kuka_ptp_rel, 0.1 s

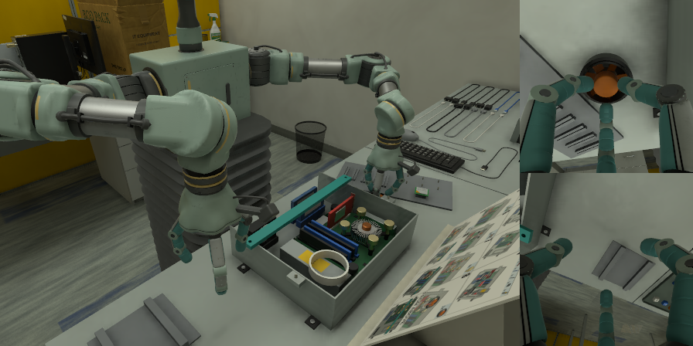R joints 119 49 -116 99 -103 101 -77, 496 -301 185, 0 0 -100, 1 -100 0, 87, tips 0 -52 147, 45 26 147, -45 26 147. L joints 87 50 -95 104 -125 100 -51, 488 271 42, 0 0 -100, 27 -96 0, 33, tips 0 24 146, 22 -13 146, -21 -12 146. Torso joints 311. Base. Camera 840 -520 587, -63 59 -51, 69 72 -2

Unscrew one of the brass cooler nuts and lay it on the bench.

R: GRIP(87.6)
L: PTP_REL {A1 2.53, A2 -0.47, A3 -0.09, A4 -0.04, A5 1.19, A6 1.88, A7 -2.87}
L: GRIP(33.8)
L: SET_thumb({thumb_x 0.0, thumb_y 1.3, thumb_z 0.0})
